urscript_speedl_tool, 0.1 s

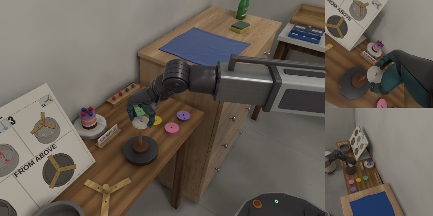R -52 555 585, 1 100 0, -84 1 54, 49, tips 15 13 122, 24 77 123, 6 77 123, -8 28 64, -17 31 57. Base. Camera 1495, 2 65 76, 100 -3 0

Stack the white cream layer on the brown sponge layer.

speedl(in_tool([0.045, -0.024, 0.060, 0.03, -0.10, 0.00]), a=5)
rq_move(161)
set_thumb([0.000, 0.000, 0.000])
set_index([0.000, 0.000, 0.000])
set_middle([0.000, 0.000, 0.000])
set_ring([0.000, 0.000, 0.000])
set_little([0.000, 0.000, 0.000])
set_base([0.000, 0.000, 0.00])
